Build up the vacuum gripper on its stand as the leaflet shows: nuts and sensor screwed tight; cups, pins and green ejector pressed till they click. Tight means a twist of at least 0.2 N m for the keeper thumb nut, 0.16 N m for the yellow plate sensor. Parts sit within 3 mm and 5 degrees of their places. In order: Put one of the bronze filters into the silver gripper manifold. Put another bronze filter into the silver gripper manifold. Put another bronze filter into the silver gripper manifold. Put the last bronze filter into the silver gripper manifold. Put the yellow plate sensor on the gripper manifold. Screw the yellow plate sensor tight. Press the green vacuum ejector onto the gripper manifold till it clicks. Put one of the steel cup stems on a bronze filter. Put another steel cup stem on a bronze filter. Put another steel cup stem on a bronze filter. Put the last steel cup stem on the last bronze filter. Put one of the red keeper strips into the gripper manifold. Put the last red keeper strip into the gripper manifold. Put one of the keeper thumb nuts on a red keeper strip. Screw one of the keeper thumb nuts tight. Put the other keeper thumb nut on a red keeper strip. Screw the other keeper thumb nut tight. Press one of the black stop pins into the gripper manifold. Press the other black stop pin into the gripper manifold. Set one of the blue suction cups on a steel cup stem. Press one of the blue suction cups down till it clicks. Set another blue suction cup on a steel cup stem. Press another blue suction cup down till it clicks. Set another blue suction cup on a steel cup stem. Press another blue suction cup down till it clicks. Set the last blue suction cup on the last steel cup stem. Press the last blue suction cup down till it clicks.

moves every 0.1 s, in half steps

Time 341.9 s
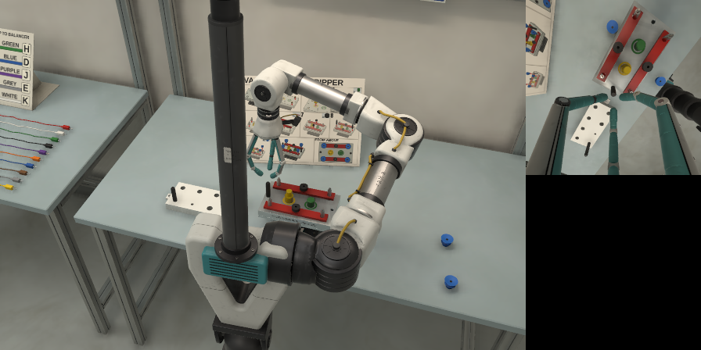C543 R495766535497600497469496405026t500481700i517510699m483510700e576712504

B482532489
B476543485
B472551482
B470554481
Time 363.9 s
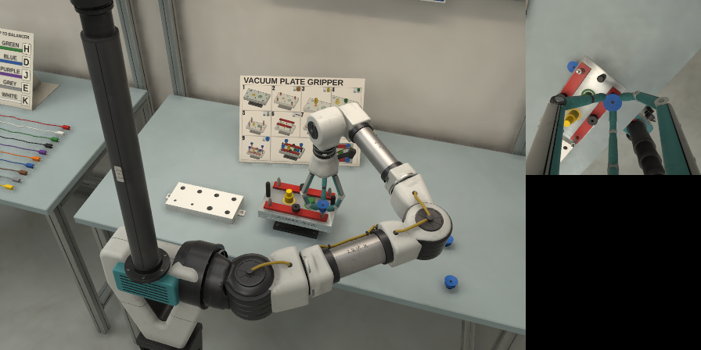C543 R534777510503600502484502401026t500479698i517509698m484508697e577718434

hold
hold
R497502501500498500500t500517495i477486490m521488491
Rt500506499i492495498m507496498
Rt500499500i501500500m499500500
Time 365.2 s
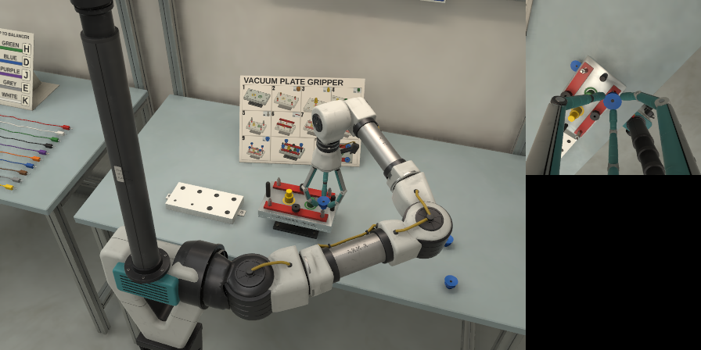C543 R534772510500600501484501401032t500476700i518511700m481511700e577717434

Rt500505499i495497498m506497498
Rt500515496i482489493m519489493
Rt500524491i470482486m530482486
Rt500527490i466480484m534480484
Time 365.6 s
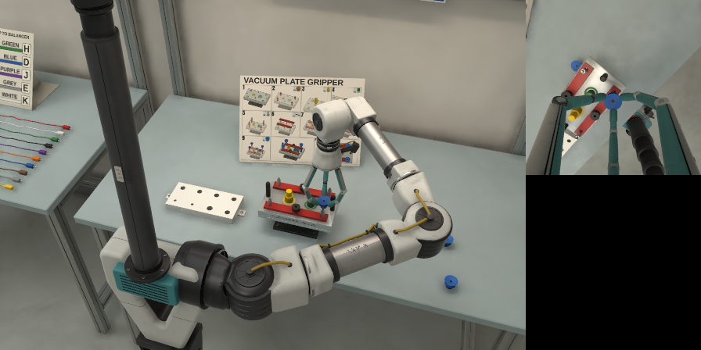C543 R534772510500600501485501401027t500478699i517510699m484510699e577717434

R496498499500502500500t500526490i466480484
hold
R496502499
R498506499m533480484
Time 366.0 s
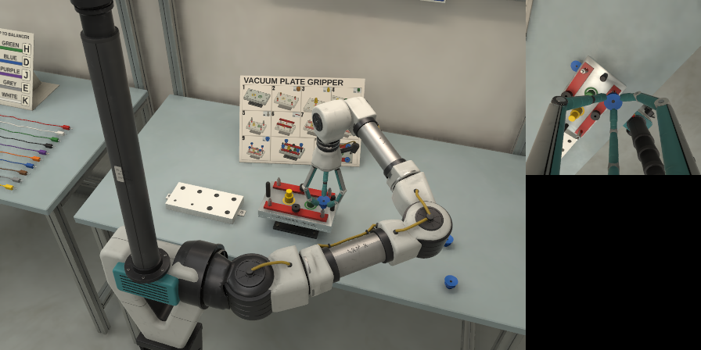C543 R534772510500600500484500401027t500479698i517511699m484510699e577717434

R498512499
R499516497
R497518497
R497518497
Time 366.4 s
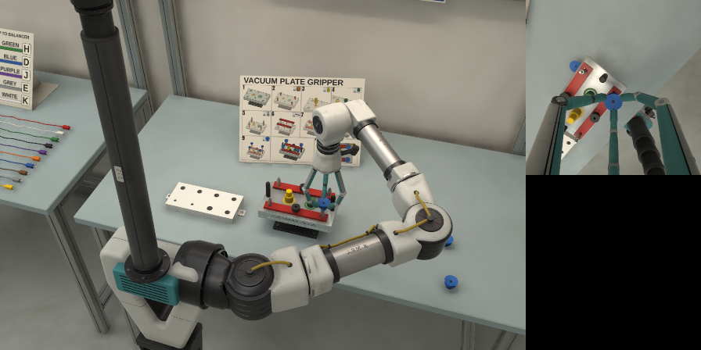C543 R534774510500600501484501401026t500479698i517511699m484510699e577718434

R496520499
R498520499
hold
hold
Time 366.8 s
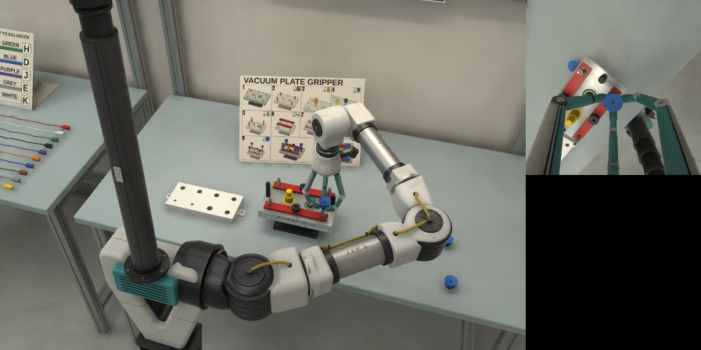C543 R534777510500600500484500401022t500480698i514512698m488507697e577719434

Rt500525491i470477484m527486487
Rt500517495i479485489m519492492
Rm519492492
Rt500493505i507499506m493507508
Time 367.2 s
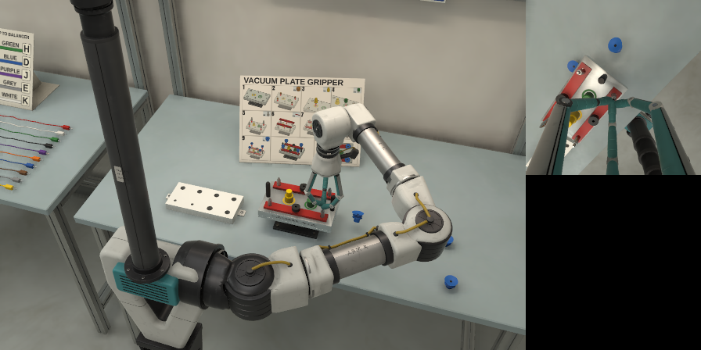C543 R534777510500600500484500401000t500491696i500506695m500497693e577719434

Rt500496504i507498505m494506507
Rt500498502i504496503m496505505
Rt500503500i497496500m502501501
Rt500504500
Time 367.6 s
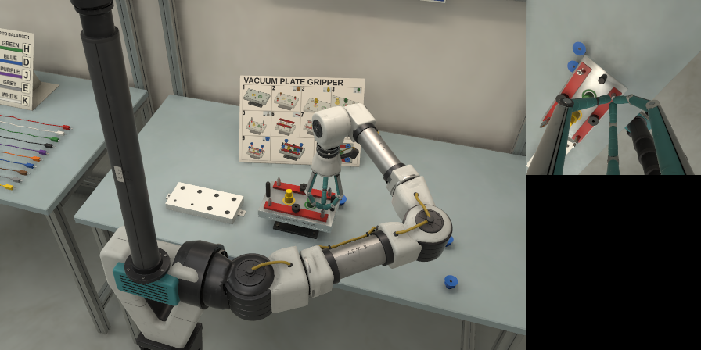C543 R534777510500600500484500401002t500489699i506503700m495502700e577719434

Ri496498500m503499500
R496502499t500504501
R496510499t500504500
R496516499t500505500i497499499
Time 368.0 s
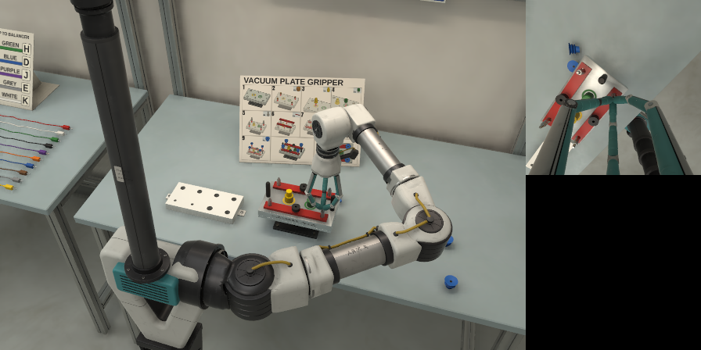C543 R534778510500600500484500401000t500492700i505503701m495502700e577719434

R499518497t500505498i492496497m508497497
R499512497t500505498m508496497
Ri492495497
hold
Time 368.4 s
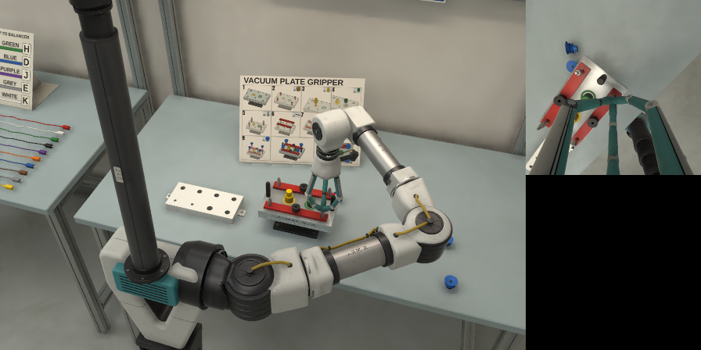C543 R534779510500600501484501401000t500493699i504502699m495502700e577720434

hold
Ri493496498
hold
Rm507496497
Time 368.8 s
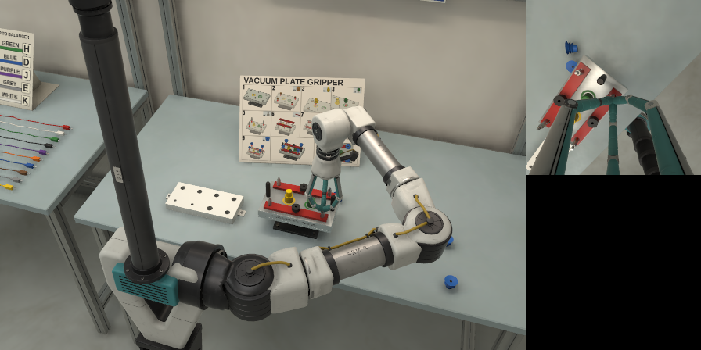C543 R534779510500600501484501401000t500493699i504502699m495502700e577720433

R496494499i494496498
R496472499m506497498
R496458499t500502499i497498498m504498498
R496450499t500500499i500499499m501500499
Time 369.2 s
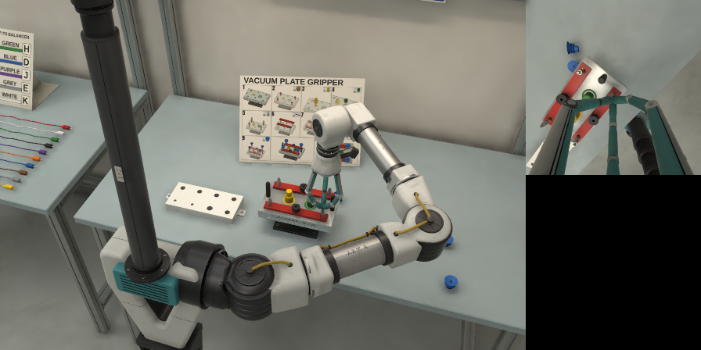C543 R534776510500600500484500401000t500493699i505502700m495502700e577719434

R497460497t500496500i506503500m495503499
Rt500490500i511506500m489507500
Rt500486500i515509500m485509500
Rt500484500i515509500m485509500
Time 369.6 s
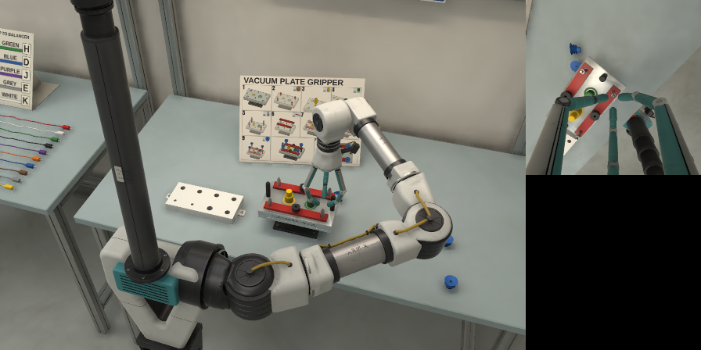C543 R534772510500600500484500401028t500480699i518510699m482510700e577717434

R496496499
Ri504503500
Rm499501500
Ri499500500m501500500
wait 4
R498498499
hold
hold
R501478504498498499500
